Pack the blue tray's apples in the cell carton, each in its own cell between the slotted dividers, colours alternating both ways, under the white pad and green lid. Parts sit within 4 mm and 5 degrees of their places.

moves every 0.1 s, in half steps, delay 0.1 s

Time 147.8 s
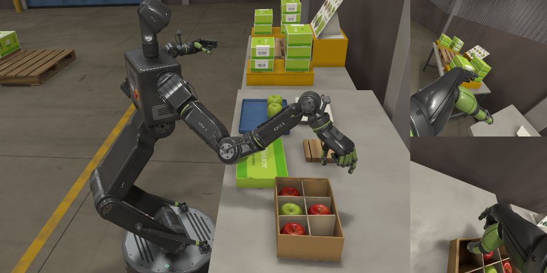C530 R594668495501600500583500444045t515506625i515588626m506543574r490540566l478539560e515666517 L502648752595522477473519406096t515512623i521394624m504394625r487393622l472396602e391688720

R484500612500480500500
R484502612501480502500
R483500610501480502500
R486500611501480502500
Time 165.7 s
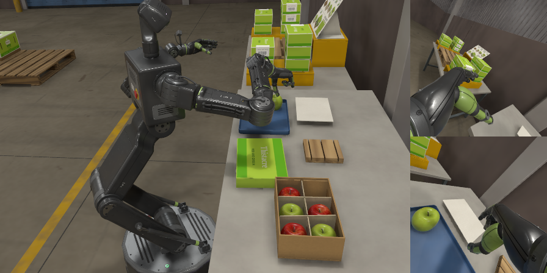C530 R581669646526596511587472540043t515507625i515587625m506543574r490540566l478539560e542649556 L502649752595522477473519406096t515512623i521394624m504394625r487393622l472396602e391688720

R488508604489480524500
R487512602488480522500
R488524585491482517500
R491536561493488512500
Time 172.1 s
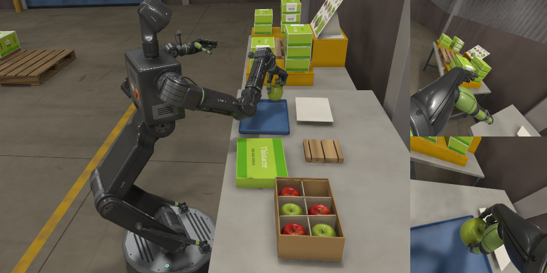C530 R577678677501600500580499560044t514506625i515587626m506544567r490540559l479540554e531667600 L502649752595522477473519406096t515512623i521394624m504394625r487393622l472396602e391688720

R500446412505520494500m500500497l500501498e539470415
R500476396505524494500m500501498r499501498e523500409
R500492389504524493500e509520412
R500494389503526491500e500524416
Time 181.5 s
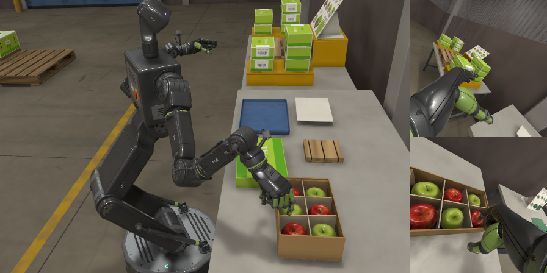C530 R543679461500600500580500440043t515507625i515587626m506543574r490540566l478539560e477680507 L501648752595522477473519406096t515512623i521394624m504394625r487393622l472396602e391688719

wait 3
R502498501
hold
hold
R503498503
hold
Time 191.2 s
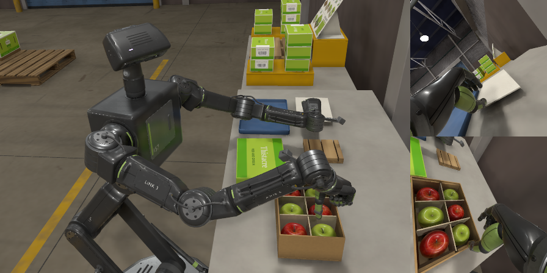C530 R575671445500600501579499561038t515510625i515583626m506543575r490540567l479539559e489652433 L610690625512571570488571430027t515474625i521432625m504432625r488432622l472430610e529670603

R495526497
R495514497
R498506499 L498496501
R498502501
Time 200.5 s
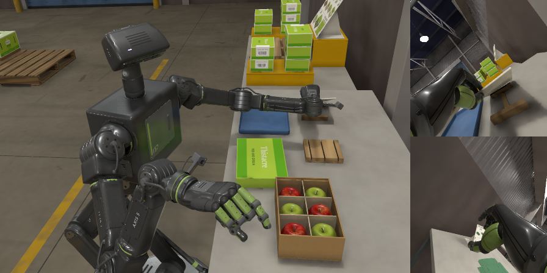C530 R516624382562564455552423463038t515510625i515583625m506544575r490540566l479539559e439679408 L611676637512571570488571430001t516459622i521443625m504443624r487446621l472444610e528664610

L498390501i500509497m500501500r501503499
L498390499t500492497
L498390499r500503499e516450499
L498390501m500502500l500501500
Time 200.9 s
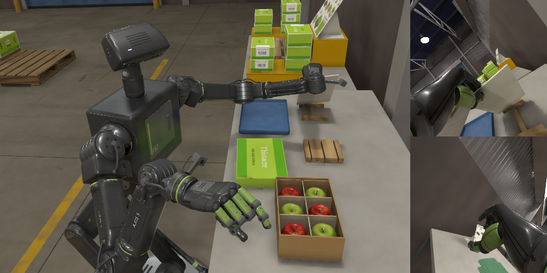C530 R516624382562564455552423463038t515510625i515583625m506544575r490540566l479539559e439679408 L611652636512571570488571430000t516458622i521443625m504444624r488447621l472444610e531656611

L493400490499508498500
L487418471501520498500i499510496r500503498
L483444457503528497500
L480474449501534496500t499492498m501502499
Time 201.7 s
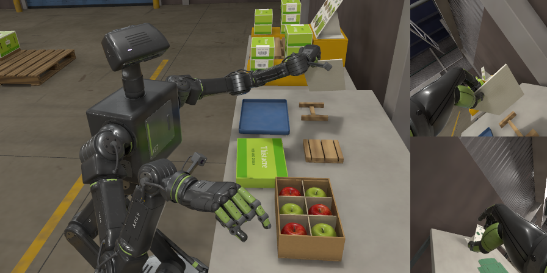C530 R516624382562564455552423463038t515510625i515583625m506544575r490540566l479539559e439679408 L606631620540569561466573440000t516458623i520443625m505445624r487448620l472445610e527649620

L480502448501536496500i500511496m500503499r501501500l501501500e471496534
L480502448499536496500e471490534
L480502448499536496500
L481504445501536496500
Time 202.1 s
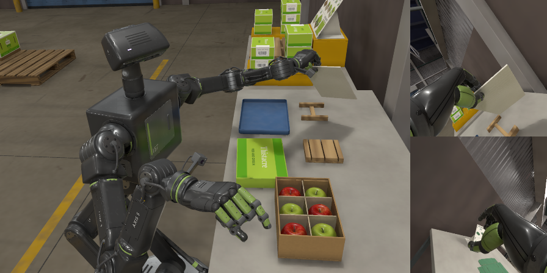C530 R516624382562564455552423463038t515510625i515583625m506544575r490540566l479539559e439679408 L603632607557567548453574452000t516459623i521444625m505445624r488447621l473446610e520649627

L481504445501538496500
L482504447501538496500
L480502449499536496500
L482502447499536496500
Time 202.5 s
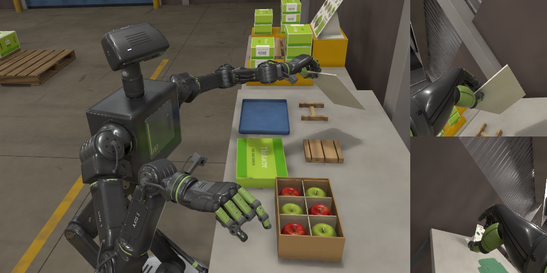C530 R516624382562564455552423463038t515510625i515583625m506544575r490540566l479539559e439679408 L600633594571564530445577468000t516459623i521444625m505445624r488447621l473446610e514647633

L482502447501538496500
L482502449501538496500i500510496m500504498r500503499
L482502449501536496500
L484502448501536496500
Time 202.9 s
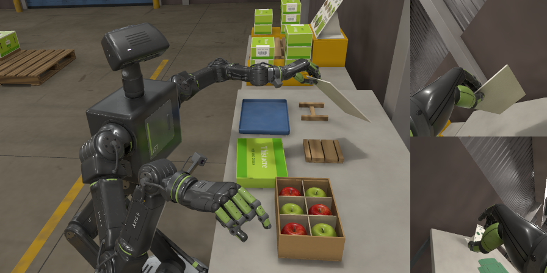C530 R516624382562564455552423463038t515510625i515583625m506544575r490540566l479539559e439679408 L597634582578561509440579485000t516459623i521444625m504445624r488448621l473446610e507641639

L484504446501538496500
L484504446499538496500
L484502448499538496500
L484502448500536494500
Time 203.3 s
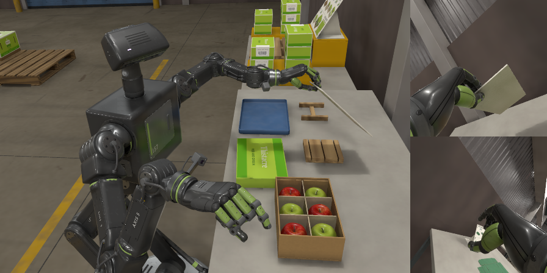C530 R516624382562564455552423463038t515510625i515583625m506544575r490540566l479539559e439679408 L593636569579559486440580502000t516459623i521444625m504446624r488448621l473446610e502636642

L484502448500536494500
L486502448501538496500
L486502448501538496500
L486502448501536496500
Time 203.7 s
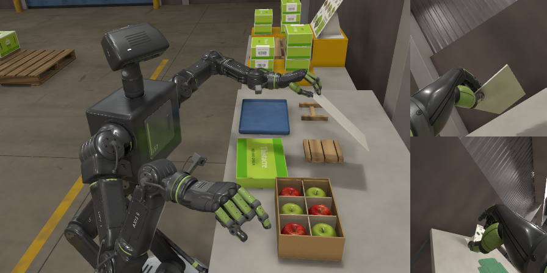C530 R516624382562564455552423463038t515510625i515583625m506544575r490540566l479539559e439679408 L590637556575557465447582519000t516459623i521444625m504446624r488448621l473446610e501633643

L486502448501536496500
L488500445500538494500
L488502445499538496500m500504497
L488502447499536496500
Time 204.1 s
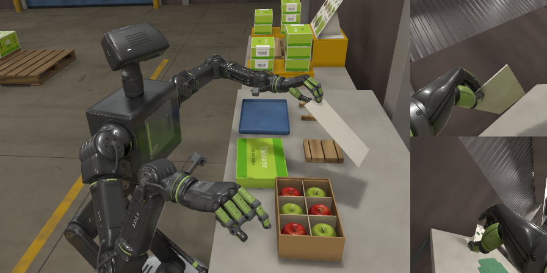C530 R516624382562564455552423463038t515510625i515583625m506544575r490540566l479539559e439679408 L587638543564555446457584534000t516459623i521444625m504446624r488448621l473446610e504638641

L488502445501536496500
L488500445501538496500
L490496459501528496500
L492496481499512496500
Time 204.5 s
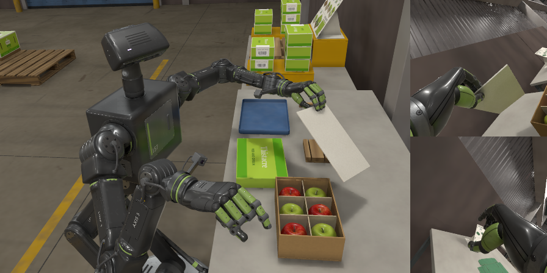C530 R516624382562564455552423463038t515510625i515583625m506544575r490540566l479539559e439679408 L584639531548553430470585544000t516459623i521444625m504446623r488448621l473446610e510641637

L495498497
L496500501500500500500
hold
hold
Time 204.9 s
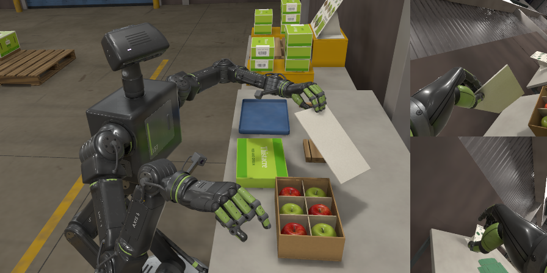C530 R516624382562564455552423463038t515510625i515583625m506544575r490540566l479539559e439679408 L584639530547553429472585545000t516459623i521444625m504446623r488448621l473446610e512641636

L495500476499516498500
L490502453501532496500e537490472
L489500445501536496500e543496464
L487504443501536498500
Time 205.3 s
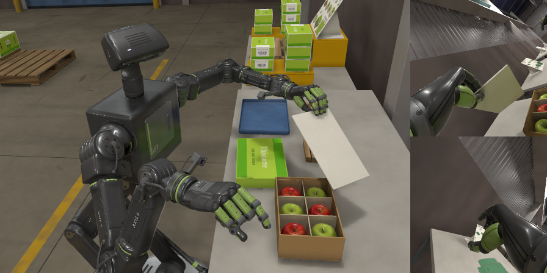C530 R516624382562564455552423463038t515510625i515583625m506544575r490540566l479539559e439679408 L582639523536552423481585549000t516459623i521444625m504446623r488448621l473446610e516640633

L487502443501538496500
L488502445501538496500
L488500445501536496500
L487502443501536496500
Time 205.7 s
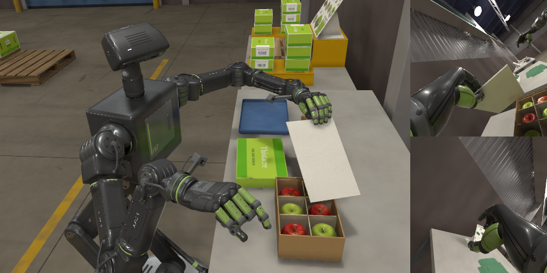C530 R516624382562564455552423463038t515510625i515583625m506544575r490540566l479539559e439679408 L579640510514552416499585553000t516459623i521444625m504446623r488448621l473446610e526640622

L489502443501536496500
L489504445501534496500
L490514459501524498500
L493524477499514498500
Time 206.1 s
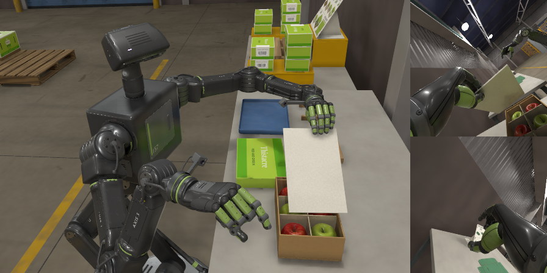C530 R516624382562564455552423463038t515510625i515583625m506544575r490540566l479539559e439679408 L576642497493553415515584552000t516459623i521444625m504446623r488448621l473446610e536640607

L496522493499506498500
L498514501
L499506502
L498502501
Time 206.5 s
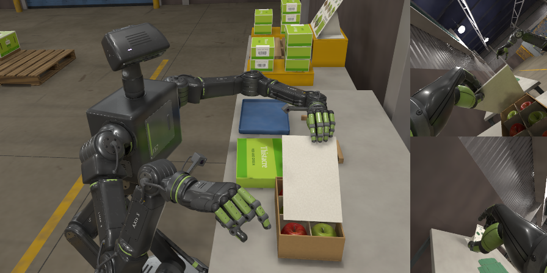C530 R516624382562564455552423463038t515510625i515583625m506544575r490540566l479539559e439679408 L576647495490553416518584551000t516459623i521444625m504446623r488448621l473446610e538643603

hold
hold
hold
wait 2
L497498505
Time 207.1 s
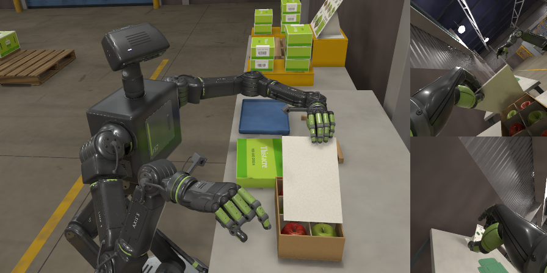C530 R516624382562564455552423463038t515510625i515583625m506544575r490540566l479539559e439679408 L576647495490553416518584551000t516459623i521444625m504446623r488448621l473446610e538643602

hold
L499498502
hold
hold
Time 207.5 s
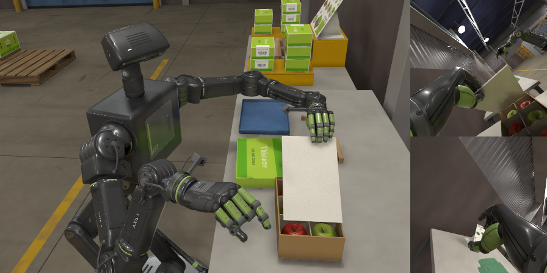C530 R516624382562564455552423463038t515510625i515583625m506544575r490540566l479539559e439679408 L576647496490553416518584551000t516459623i521444625m504446623r488448621l473446610e538643603

L494502494499506496500
L490508486498508494500
L492514488
L497518497499502498500
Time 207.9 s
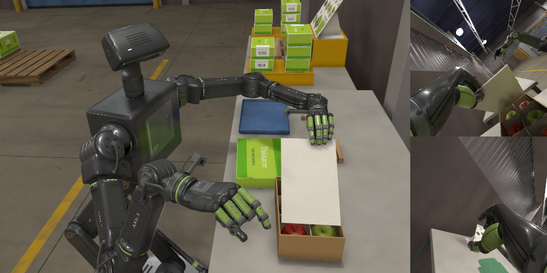C530 R516624382562564455552423463038t515510625i515583625m506544575r490540566l479539559e439679408 L575649494489553416522584550000t516459623i521444625m504446623r488448621l473446610e538644601

L500522508
L500524515500500500500
L499528519
L500528521
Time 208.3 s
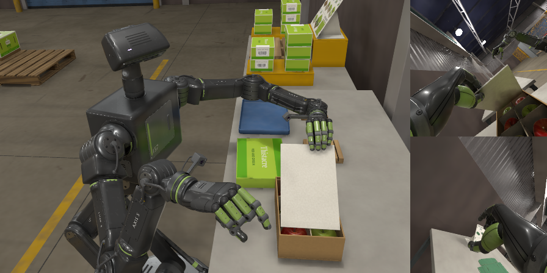C530 R516624382562564455552423463038t515510625i515583625m506544575r490540566l479539559e439679408 L575654495488553416522584550000t516459623i521444625m504446623r488448621l473446610e538646601

L500530521
L499532519
L501532516
L501532516
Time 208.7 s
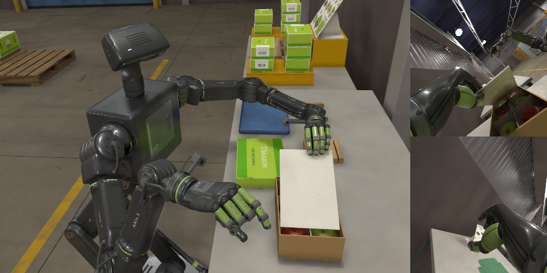C530 R516624382562564455552423463038t515510625i515583625m506544575r490540566l479539559e439679408 L575661499488553416522584550000t516460623i521445625m504446623r488449621l473446610e537649603

L500532515
L498532515
L500534513
L499534511
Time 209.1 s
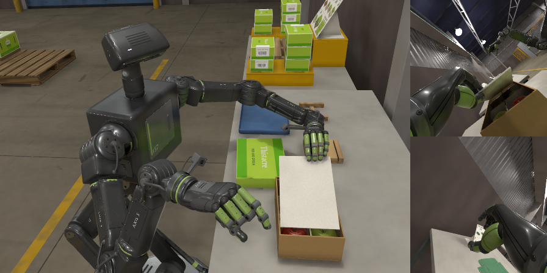C530 R516624382562564455552423463038t515510625i515583625m506544575r490540566l479539559e439679408 L576669503488553416522584550000t516461624i521445625m504446623r488449621l473446610e536653603

L498534509
L498534509
L498536509
L500536506t499487495i499508497m500504498
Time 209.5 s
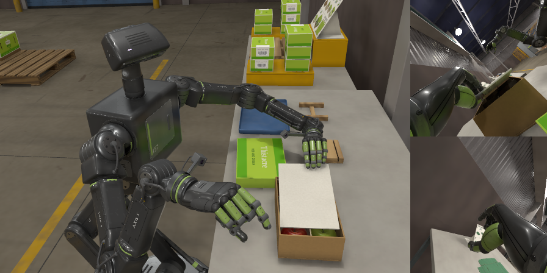C530 R516624382562564455552423463038t515510625i515583625m506544575r490540566l479539559e439679408 L576677504488553416522584549001t516462624i521445624m504447622r488449620l473446610e535656603

L499536504
L497532505
L497520503r500499500
hold
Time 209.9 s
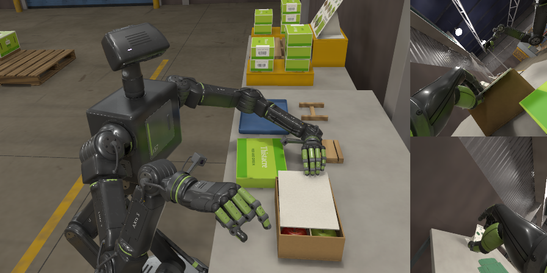C530 R516624382562564455552423463038t515510625i515583625m506544575r490540566l479539559e439679408 L576685505488552415522584549003t515463624i521445624m504446622r488450620l473446610e534660601

hold
Lt499489497i500506498m501503499
Lt500496499i500502499m500501500
Lt500501500i500499500m500499500l500499500
Lt500503500i500497500m499497500r500497500l500496500
L498500501t500505500i500495500m500495500r500495500l500494500
Lt500517499i500482500m500484501r500480501l500480500
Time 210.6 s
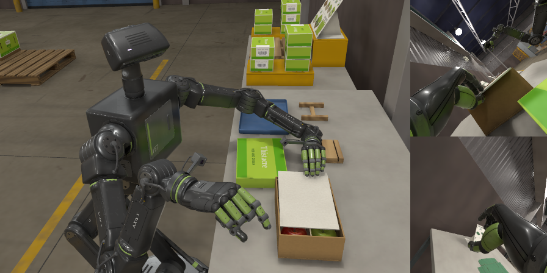C530 R516624382562564455552423463038t515510625i515583625m506544575r490540566l479539559e439679408 L576685506488552416522584549006t516465625i521443625m504445622r488448620l473444610e534660601

Lt499527500i500469500m500470503r500468501l499476501
Lt499527500i500469500r500472502l499472499
Li500483500m500481501l500481498
Lr500490500
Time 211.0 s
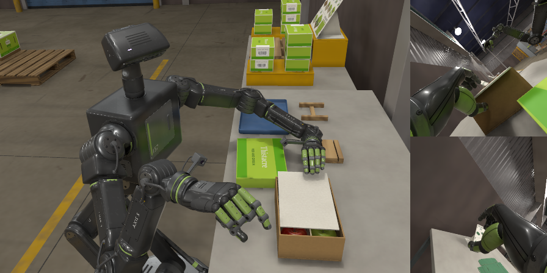C530 R516624382562564455552423463038t515510625i515583625m506544575r490540566l479539559e439679408 L576685505488553416522584550059t515490625i521414625m503418625r488419622l472418611e534660601

Li500501500l501496499
Lm500498500
hold
hold
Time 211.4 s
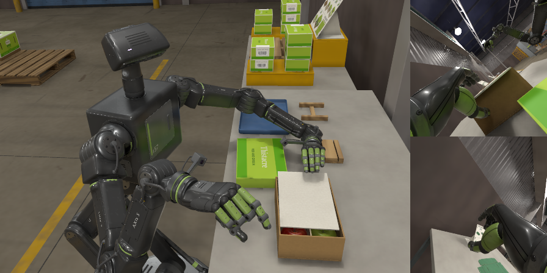C530 R516624382562564455552423463038t515510625i515583625m506544575r490540566l479539559e439679408 L576685505488553416522584550073t515498625i521409625m503410625r488409622l472408608e534660601

hold
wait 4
L499498502504498501500
L499498502509498502500
L499496502511496503500
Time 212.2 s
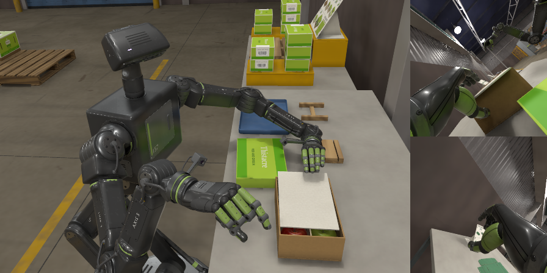C530 R516624382562564455552423463038t515510625i515583625m506544575r490540566l479539559e439679408 L576685506489555417521583552073t515498625i521409625m503409625r488409622l472407608e534660601

L497496503511496503500
L497498503511496501500
L498498501509496502500
L499498502509498503500
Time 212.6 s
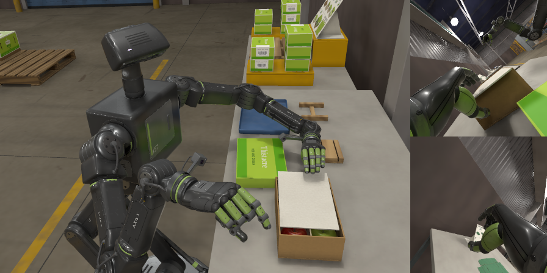C530 R516624382562564455552423463038t515510625i515583625m506544575r490540566l479539559e439679408 L576686506490561422518579559073t515498625i521409625m503409625r488409622l472407608e534657604

L497498503511498503500
L497496503511496501500
L497496503509496502500
L499498502509496503500
